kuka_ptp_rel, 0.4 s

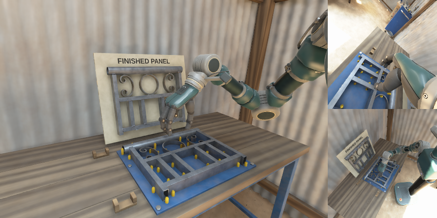R joints 19 37 -23 128 54 -84 -7, 425 -84 173, 1 0 -100, 59 81 1, 59, tips 15 10 125, 23 84 126, 6 84 126, -10 41 66, -22 39 59. Torso joints 749. Base. Camera 265 415 400, 37 -88 -30, -92 -40 3

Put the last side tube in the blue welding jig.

PTP_REL {A1 -0.90, A2 1.27, A3 1.25, A4 1.95, A5 1.08, A6 -0.46, A7 0.69}
GRIP(59.8)
